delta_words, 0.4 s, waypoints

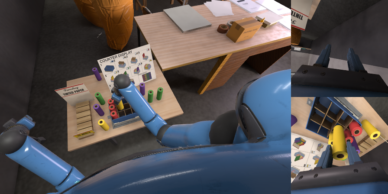R -165 667 377, -26 96 13, -45 0 -90, 40. L -581 565 197, -62 60 50, -63 0 -78, 47. Base. Camera 1755, 0 86 51, 100 0 0

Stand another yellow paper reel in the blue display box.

R left 7 down 13 away 5 close 10 L right 0 B500500500
